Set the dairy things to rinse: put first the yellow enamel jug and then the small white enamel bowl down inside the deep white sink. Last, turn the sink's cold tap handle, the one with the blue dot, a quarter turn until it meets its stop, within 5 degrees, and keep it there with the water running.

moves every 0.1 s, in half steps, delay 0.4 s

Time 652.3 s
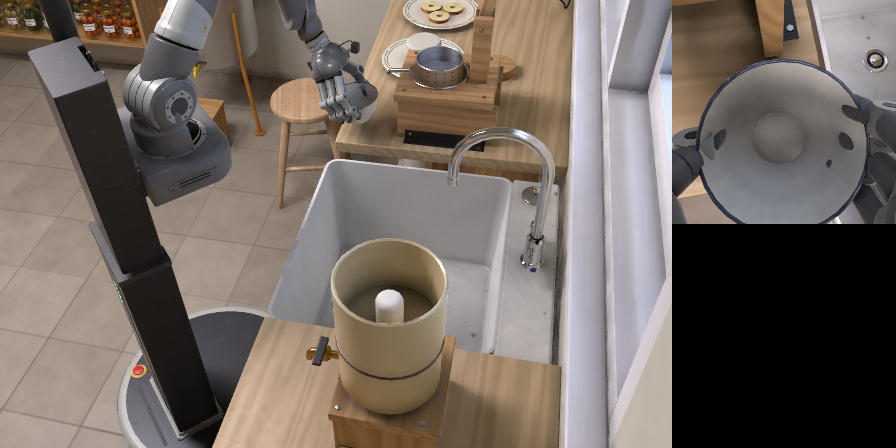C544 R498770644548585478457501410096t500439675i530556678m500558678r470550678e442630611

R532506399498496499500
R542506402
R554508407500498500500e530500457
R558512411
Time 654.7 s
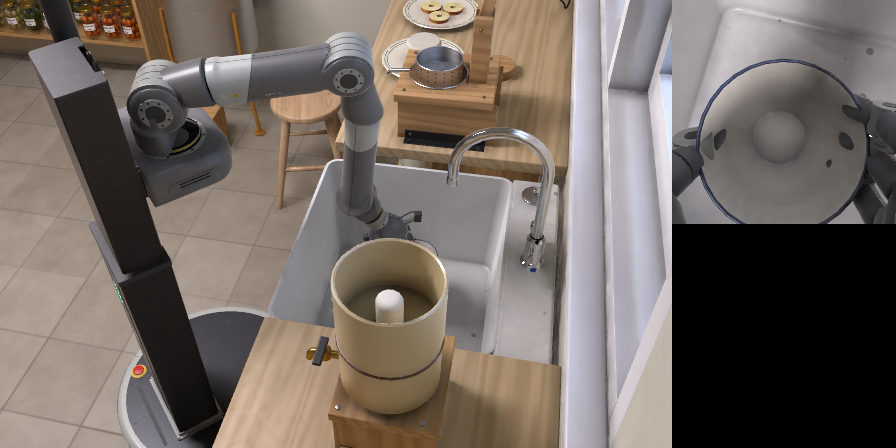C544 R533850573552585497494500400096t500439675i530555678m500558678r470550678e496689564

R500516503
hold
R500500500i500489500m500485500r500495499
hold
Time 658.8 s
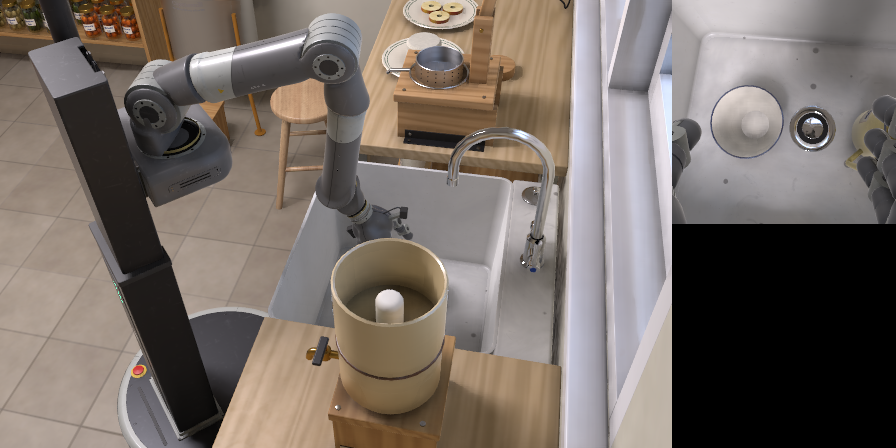C544 R523824556554584496480508402142t500416676i530581678m500582678r470581678e489670546

R513424431511516499500e435432459
R523426431510516498500e436438468
R532426433508516499500e438446475
R541426438508516499500
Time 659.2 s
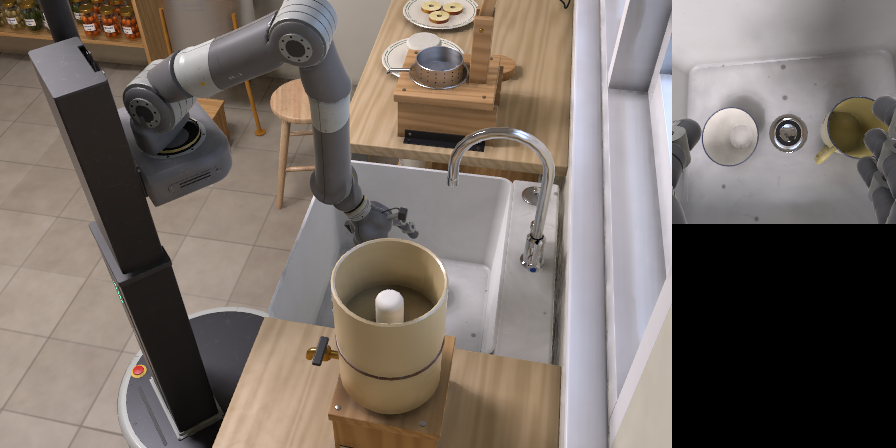C544 R523807540553584494466514407142t500416676i530581678m500582678r470581678e478653534

R549428442508516499500
R556434445507514498500
R563436446507514498500
R569438451507514498500
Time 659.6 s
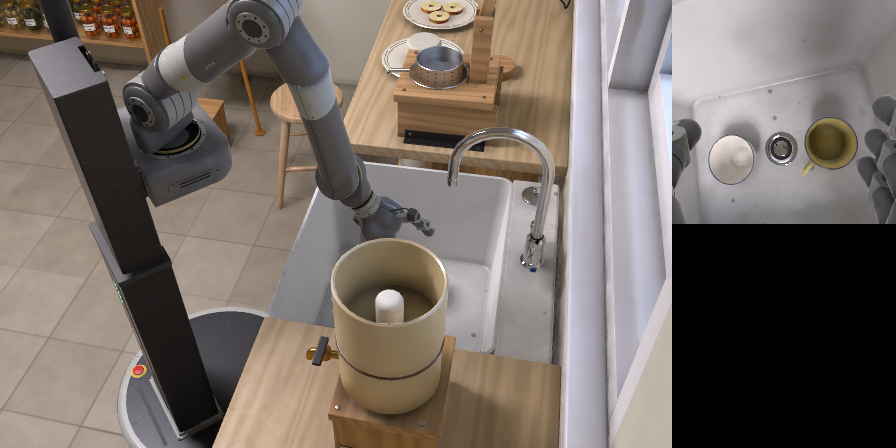C544 R528790525554584493455521413142t500416676i530581678m500582678r470581678e464639526

R571440455507512498500
R571444458506512499500
R569448461506510499500
R554460472504508498500
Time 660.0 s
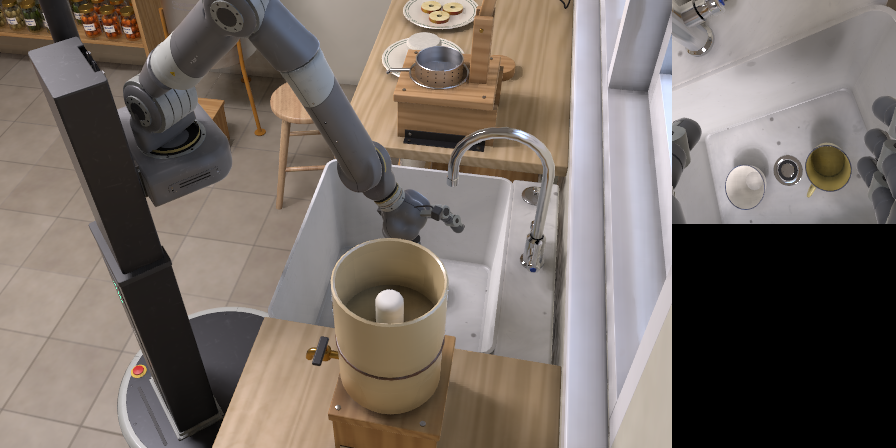C544 R541775512554584491446527420142t500416676i530581678m500582678r470581678e455632524

R535474480
R516486490
hold
hold
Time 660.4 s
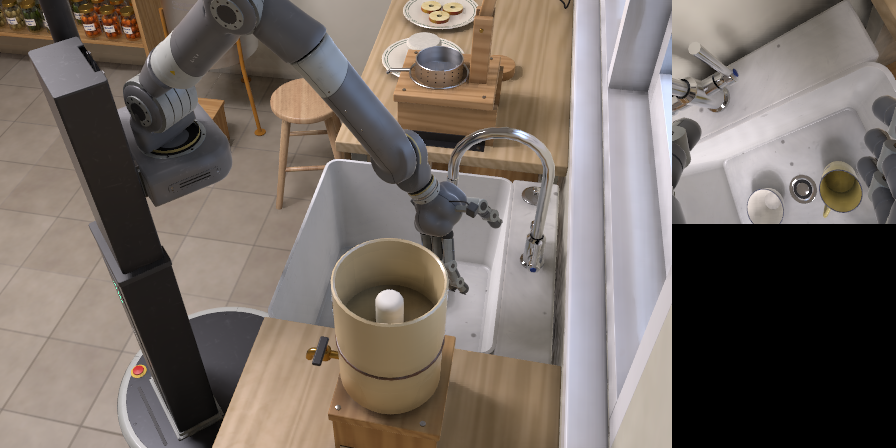C544 R557763503553584491439531427142t500416676i530581678m500582678r470581678e455631525

R500500500500502500500
R500500500
hold
R502500501t500505500i500495500m500495500r500495500
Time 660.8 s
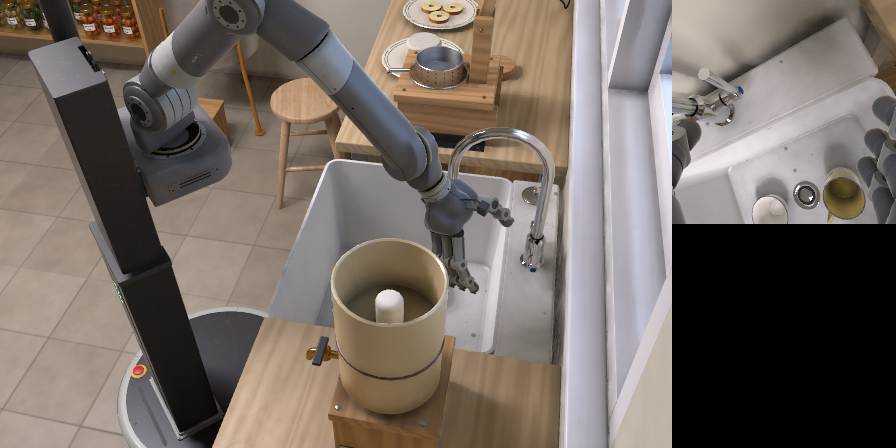C544 R560761501553584491439531427142t500416676i530581678m500582678r470581678e456632526

R522502502t500513500i500487500m500488500r500488500
R541502503i500487500m500488500r500488500
R553502502t500509500i500487500m500488500r500488500
R556500502t500505500i500487500m500488500r500488500
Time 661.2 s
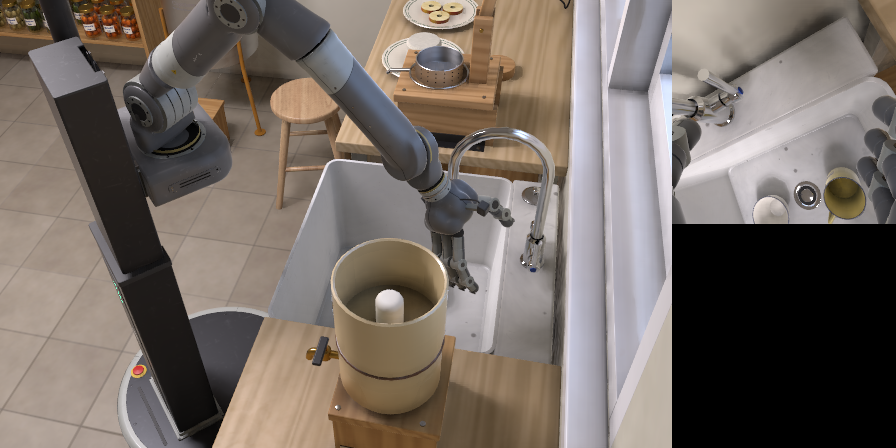C544 R560761501553584490438531428142t500416676i530581678m500581678r470581678e456632526

R556500502t500504500i500487500m500488500r500488500
R554502503t500506500i500487500m500488500r500488500
R553506502t500508500i500487500m500488500r500488500
R550508502t500510500i500487500m500488500r500488500
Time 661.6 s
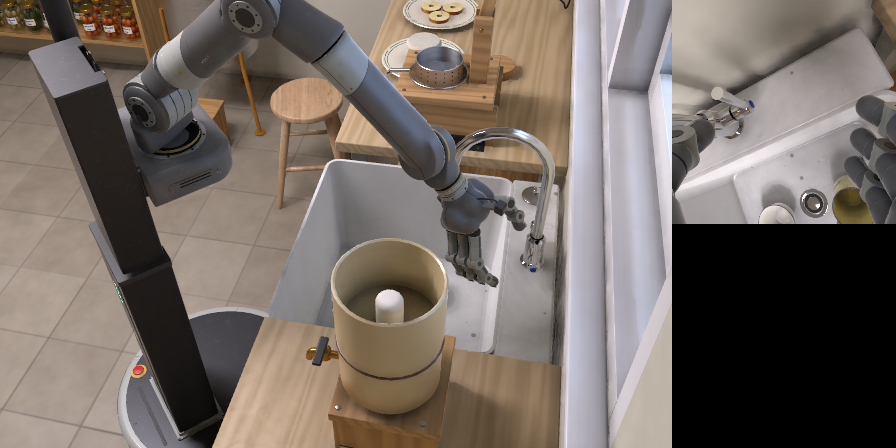C544 R569761502553584490438531428115t500429676i530566678m500567678r470567678e461635528

R544516500t500511500i500489500m500488500r500488500
R537526499t500511500i500495500m500495500r500495500
R525534498t500511500i500496500m500495500r500495500
R515536497t500510500m500496500r500496500
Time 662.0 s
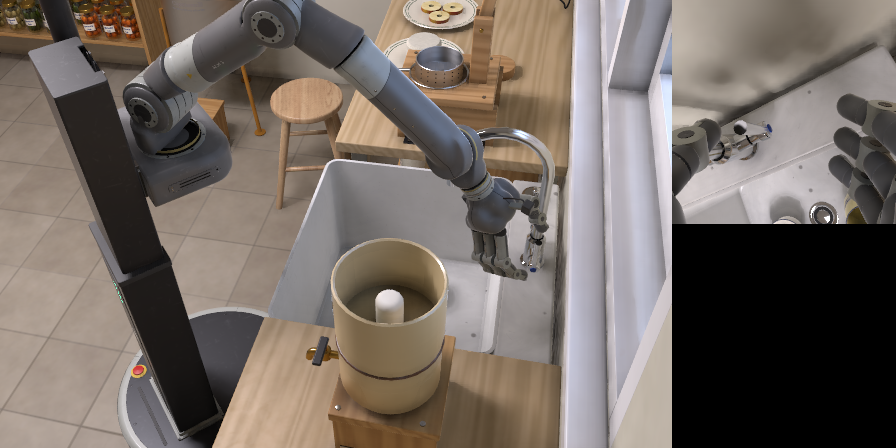C544 R581762502553584490438531428094t500435676i530550678m500552678r470552678e469642531

R490526502t500511500
R470512509t500502500i500498500m500498500r500498500
R457502511t500508499i500495500m500494500r500494500
R451504512t500514498i500490499m500491499r500491499
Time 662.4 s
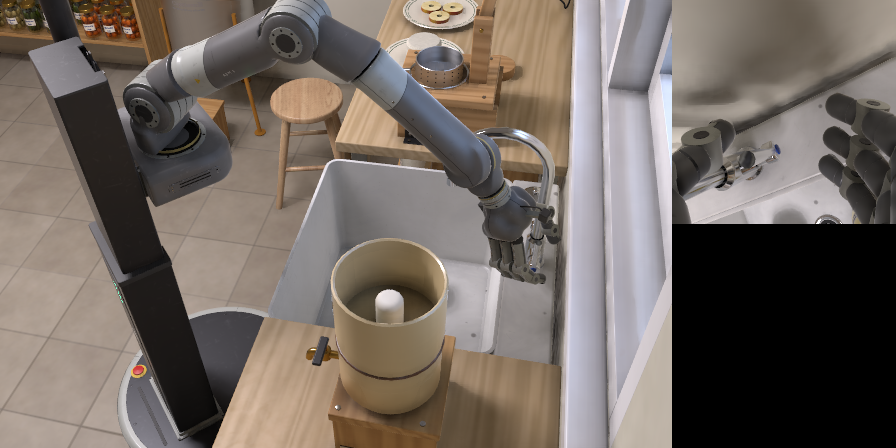C544 R588768502553584490438531428074t500447676i530542678m500544678r470544678e475650531

R451510512t500517497i500490499m500491499r500490499
R452512507i500491499m500492499r500492499
R454520509t500499501i500508501m500507501r500507501
R458526510r500509501
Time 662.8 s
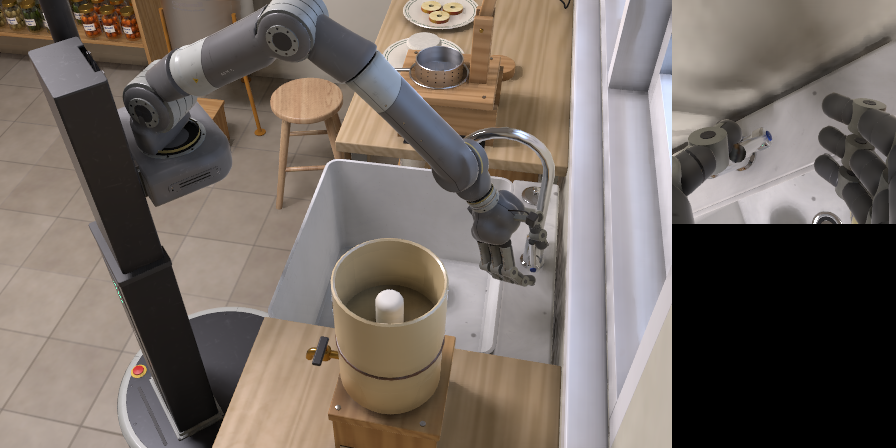C544 R582771504553584490438531428063t500452676i530538678m500539678r470539678e474648531

R464532509t500493502m500508501
R471534510t500494501
R477532509
R484528507
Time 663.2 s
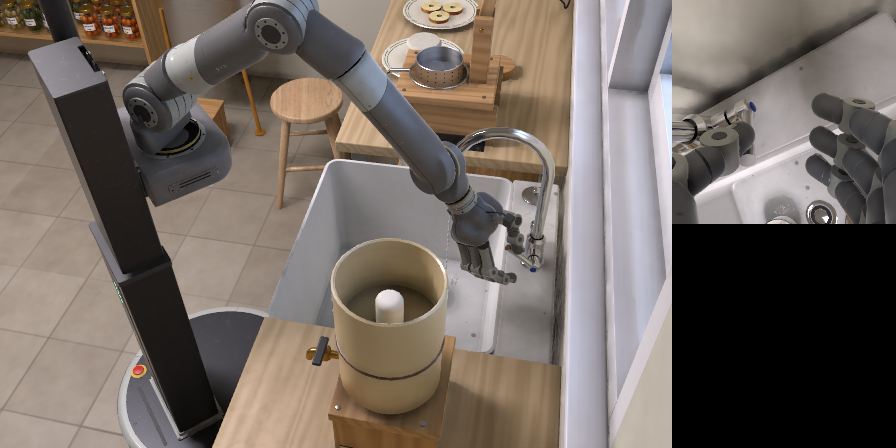C544 R572774506554584490438531428050t500462675i530534678m500535678r470535678e470644530

R488526505
R492524504
R493516502t500501500
R496508502t500502499
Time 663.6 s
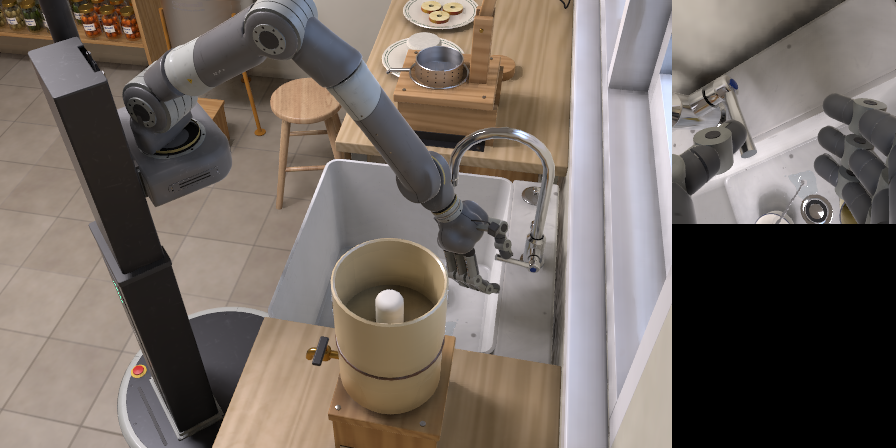C544 R567780507554584490438531428062t500455676i530540678m500540678r470540678e470645527

Rt500503499
R499506502t500504499
R498502499t500499500i500506500m500506500r500506500
R497486495t500489500i500514500m500515500r500514500
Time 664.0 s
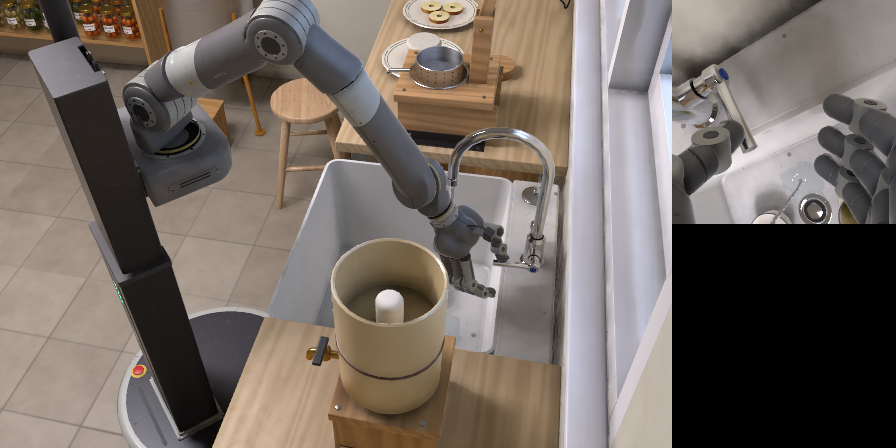C544 R565784507554584490438532428063t500454676i530540678m500540678r470540678e470646526

R492464488t500477499i500522500m500522500r500522500
R476440482t500475499i500525500m500526500r500525500
R456426481t500475500i500527500m500525500r500527500
R437422482t500478501i500523500m500521500r500524500
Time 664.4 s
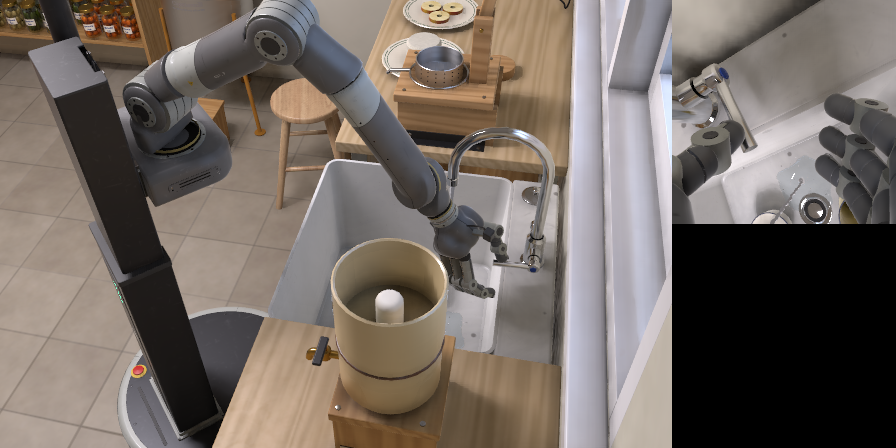C544 R565784507554584490438532428066t500453676i530543678m500543678r470543678e470646525

R427426484i500515500
R426430486t500491500i500508499m500510499r500508499
R431436487t500494499m500505499
R446450489t500495499
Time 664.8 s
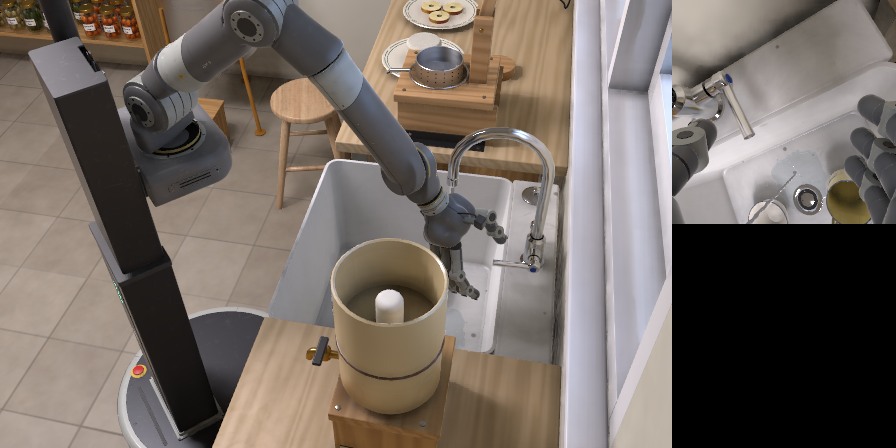C544 R558770504554584490438531428123t500426676i530574679m500573679r470574679e462637525

R464466493t500497500
R483484496t500499500
hold
hold
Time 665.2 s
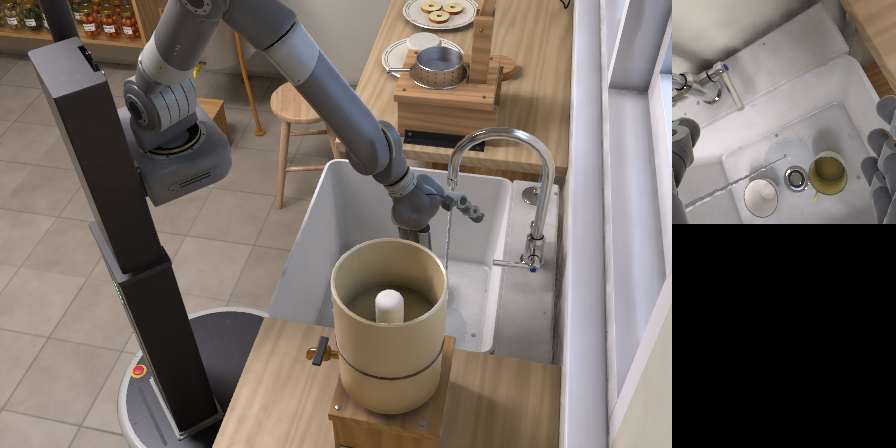C544 R542755501554584490438531428147t500414676i530585678m500585678r470585678e444624525

hold
hold
hold
hold
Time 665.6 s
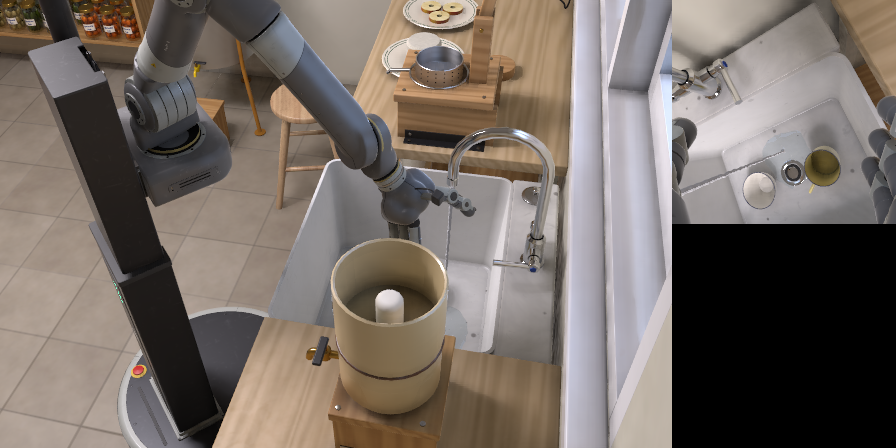C544 R539752500553584490438531428150t500412676i530585678m500585678r470586678e438621525

hold
hold
hold
hold
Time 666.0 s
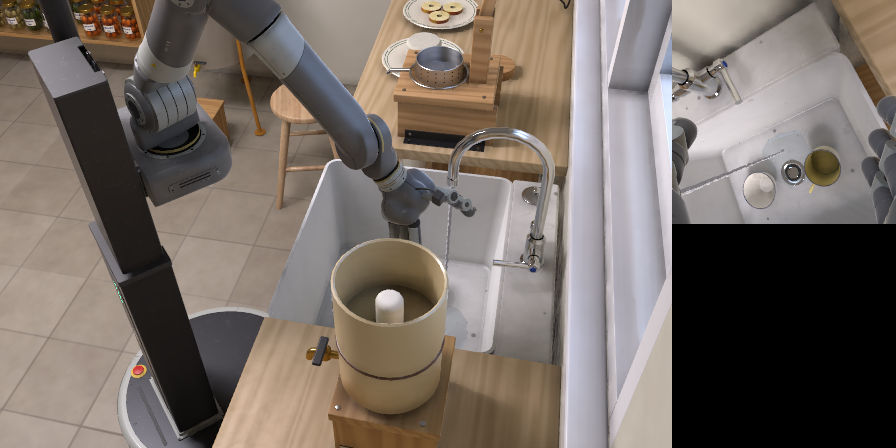C544 R539752500553584490438531428150t500412676i530585678m500585678r470586678e438621525

hold
hold
hold
hold
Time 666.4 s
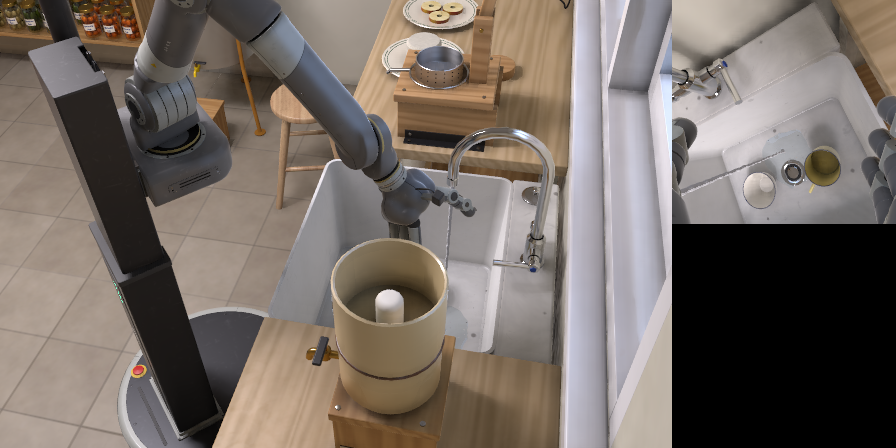C544 R539752500553584490438531428150t500412676i530585678m500585678r470586678e438621525

hold
hold
hold
hold
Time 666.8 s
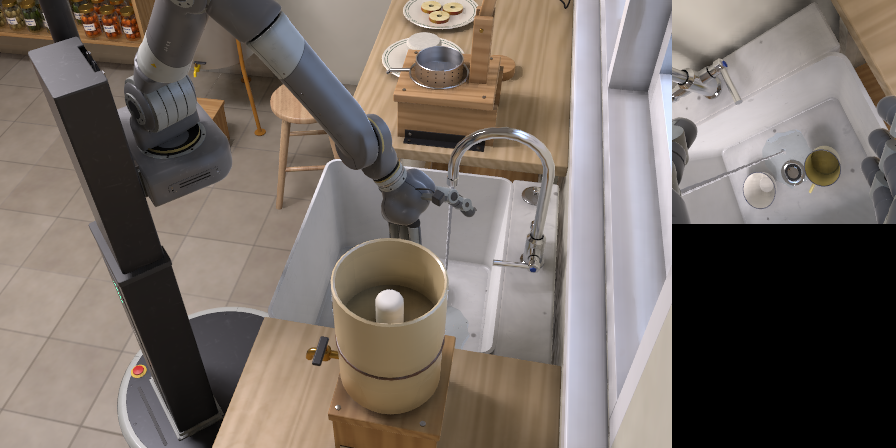C544 R539752500553584490438531428150t500412676i530585678m500585678r470586678e438621525

hold
hold
hold
hold
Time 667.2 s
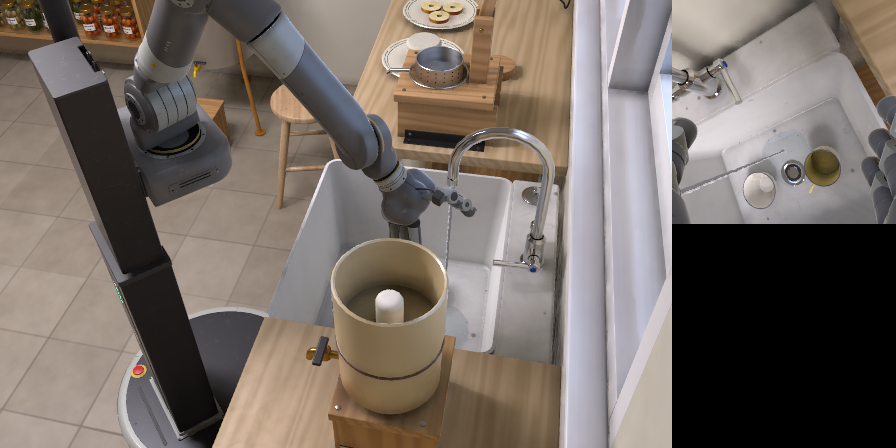C544 R539752500553584490438531428150t500412676i530585678m500585678r470586678e438621525

done
